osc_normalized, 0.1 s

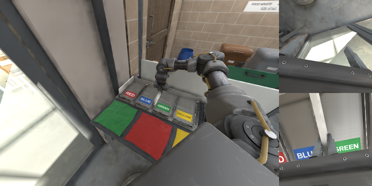R 540 -518 93, 14 -26 -95, -87 -50 0, 12. L 355 436 335, 0 0 -100, 0 100 0, 110. Base. Head -32 43. Camera 121 -43 644, 62 -38 -68, -52 -85 0

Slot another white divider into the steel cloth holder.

[0.120, 0.067, 0.000, 0.000, 0.000, 0.000, 1.00, 0.000, 0.000, 0.000, 0.000, 0.000, 0.000, -1.00, 0.000, 0.000, 0.000, 0.000, 0.000]
